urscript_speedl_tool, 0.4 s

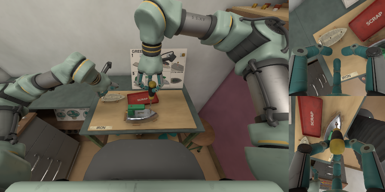R 22 285 307, 0 100 0, -10 0 -99, 22, tips 0 -23 146, 20 12 147, -10 6 142. L -197 369 386, 2 86 51, 100 -3 1, 23, tips 0 20 133, 17 -10 133, -17 -10 132. Base. Camera 560, 0 75 67, 100 0 0

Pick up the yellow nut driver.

speedl(in_tool([0.004, -0.003, 0.019, 0.00, 0.00, 0.01]), a=5) # right
rq_move(242) # right
set_thumb([0.000, 0.000, 0.000]) # right
set_index([0.000, 0.000, 0.000]) # right
set_middle([0.000, 0.000, 0.000]) # right
speedl(in_tool([0.000, 0.000, 0.000, 0.00, 0.00, 0.00]), a=5) # left
rq_move(212) # left
set_thumb([0.000, 0.000, 0.000]) # left
set_index([0.000, 0.000, 0.000]) # left
set_middle([0.000, 0.000, 0.000]) # left
set_base([0.000, 0.000, 0.000])
